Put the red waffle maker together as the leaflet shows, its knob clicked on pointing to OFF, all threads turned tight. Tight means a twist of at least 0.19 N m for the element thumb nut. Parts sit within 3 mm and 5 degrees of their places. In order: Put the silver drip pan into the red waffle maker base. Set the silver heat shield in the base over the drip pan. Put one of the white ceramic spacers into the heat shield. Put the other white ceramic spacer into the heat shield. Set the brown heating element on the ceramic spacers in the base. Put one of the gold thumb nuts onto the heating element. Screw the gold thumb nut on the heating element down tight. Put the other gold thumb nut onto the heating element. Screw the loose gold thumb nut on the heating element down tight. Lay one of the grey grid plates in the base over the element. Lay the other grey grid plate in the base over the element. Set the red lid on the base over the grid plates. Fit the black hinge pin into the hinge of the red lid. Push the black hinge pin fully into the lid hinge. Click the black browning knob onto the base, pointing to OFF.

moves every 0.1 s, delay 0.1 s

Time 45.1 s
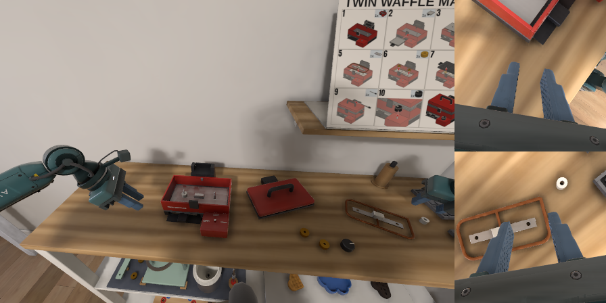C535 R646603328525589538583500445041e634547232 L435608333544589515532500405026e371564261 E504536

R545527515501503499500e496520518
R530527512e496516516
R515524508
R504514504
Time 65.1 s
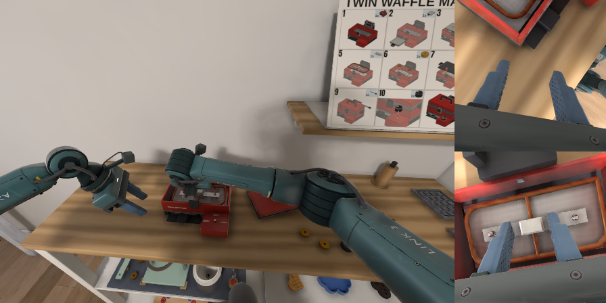C535 R477610353504588547599501489040e546564304 L441607330544589515532500405048e372564261 E504536

R558501494500507503500 L553493470
R560501487499506501500 L554494472499502499500
R560499483499505500500 L555495475499503499500
R561499482499505499500 L557496478500503499500
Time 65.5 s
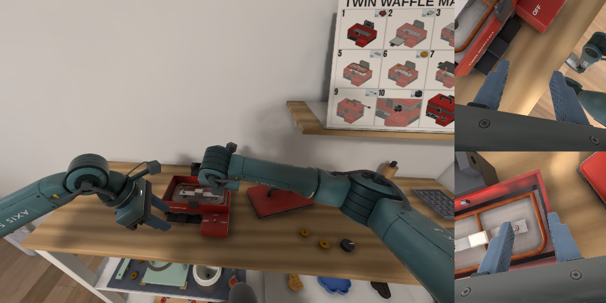C535 R500608350505588547598505481040e569565303 L463604317545588514530500405048e377572268 E504536

R561499482499505498500 L559498482500503498500
R561499482498505498500 L560500487500504498500
R560500482498505499500 L560501491500505498500
R561500482499505499500 L561502495500505498500
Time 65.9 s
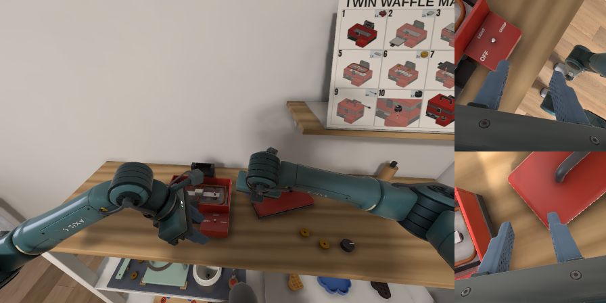C535 R527607342510589546596503474040e593566295 L489602309547587512525500403048e396585284 E504536

R561500482499504498500 L561504500500505498500
R560500483499503499500 L561506505500504498500
R560500485499503499500 L560508509500503498500
R560500486500502499500 L559509513501503498500
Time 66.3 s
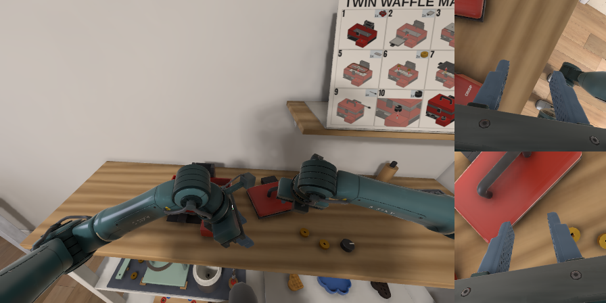C535 R554606334513589544595502468040e614563278 L516604308550586509518500402048e421591296 E504536

R560501486500502499500e534481448 L557510517
R560502487e529479446 L556511520500501498500
R560502488e522478447 L555513523
R558502488 L551515524
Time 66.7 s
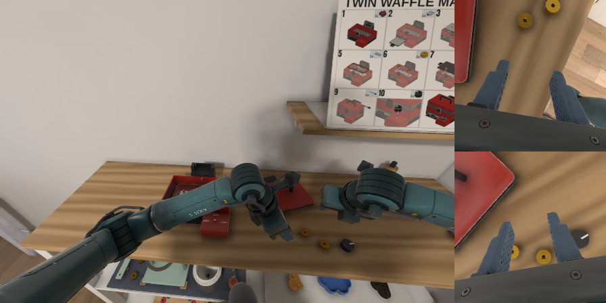C535 R580607327516589544594501465040e629555255 L542608314552585508515500401048e443590300 E504536

R549502490500501500500 L536520517
R536501493 L521522510
R518500497 L508515506
L501506503
